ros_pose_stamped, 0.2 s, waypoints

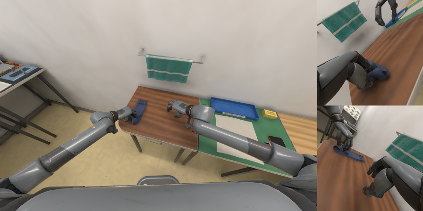R 500 -102 893, 24 19 -95, 72 62 31, 39, tips 17 19 124, 26 75 125, 6 75 125, -15 75 121. L 517 165 824, 23 -22 -95, -67 67 -32, 14, tips 17 -28 124, 25 -59 125, 6 -58 125, -13 -55 122. Base. Head -2 52. Camera 124 -2 1442, 62 -2 -78, -3 -100 0
right_pose: {position: {x: 0.4996, y: -0.1016, z: 0.8933}, orientation: {x: 0.411, y: 0.898, z: 0.140, w: 0.072}}
right_gripper: {position: 0.0391}
right_thumb: {thumb_x: 0.0167, thumb_y: 0.0191, thumb_z: 0.1239}
right_index: {index_x: 0.0261, index_y: 0.0746, index_z: 0.1248}
right_middle: {middle_x: 0.0056, middle_y: 0.0747, middle_z: 0.1245}
right_ring: {ring_x: -0.0151, ring_y: 0.0752, ring_z: 0.1212}
left_pose: {position: {x: 0.5173, y: 0.1649, z: 0.8236}, orientation: {x: -0.377, y: 0.912, z: -0.146, w: 0.066}}
left_gripper: {position: 0.0138}
left_thumb: {thumb_x: 0.0171, thumb_y: -0.0284, thumb_z: 0.1244}
left_index: {index_x: 0.0246, index_y: -0.0590, index_z: 0.1252}
left_middle: {middle_x: 0.0056, middle_y: -0.0583, middle_z: 0.1254}
left_ring: {ring_x: -0.0133, ring_y: -0.0554, ring_z: 0.1216}
base: {forward: 0.0000, left: 0.0000, turn_left: 0.000}
head: {pan: -0.028, tilt: 0.899}

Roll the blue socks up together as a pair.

right_pose: {position: {x: 0.5003, y: -0.1013, z: 0.8930}, orientation: {x: 0.411, y: 0.898, z: 0.140, w: 0.071}}
right_gripper: {position: 0.0393}
right_thumb: {thumb_x: 0.0168, thumb_y: 0.0188, thumb_z: 0.1239}
right_index: {index_x: 0.0258, index_y: 0.0743, index_z: 0.1247}
right_middle: {middle_x: 0.0056, middle_y: 0.0748, middle_z: 0.1245}
right_ring: {ring_x: -0.0149, ring_y: 0.0749, ring_z: 0.1212}
left_pose: {position: {x: 0.5181, y: 0.1641, z: 0.8180}, orientation: {x: -0.379, y: 0.912, z: -0.143, w: 0.062}}
left_gripper: {position: 0.0000}
left_thumb: {thumb_x: 0.0171, thumb_y: -0.0301, thumb_z: 0.1234}
left_index: {index_x: 0.0236, index_y: -0.0521, index_z: 0.1242}
left_middle: {middle_x: 0.0056, middle_y: -0.0592, middle_z: 0.1244}
left_ring: {ring_x: -0.0123, ring_y: -0.0484, ring_z: 0.1206}
